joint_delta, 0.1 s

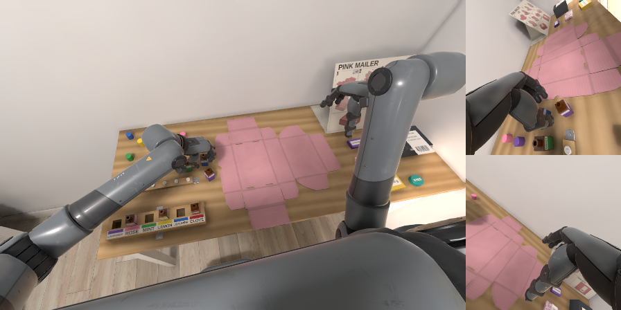R joints 6 15 24 138 25 -111 -2, 437 -382 320, 0 0 -100, 100 0 0, 96, tips 17 -13 122, 29 106 123, 6 107 125, -18 107 121. L joints 29 36 -52 106 46 -56 -4, 510 11 104, 0 1 -100, -46 89 1, 38, tips 17 -19 124, 26 -74 124, 6 -74 125, -13 -40 66. Torso joints 769. Base. Camera 121 -16 711, 54 -12 -83, -21 -98 0

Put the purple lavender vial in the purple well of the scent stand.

R500500500501501499500500 L512493493468529521456501t500500500i501500500r500500499 B500500500
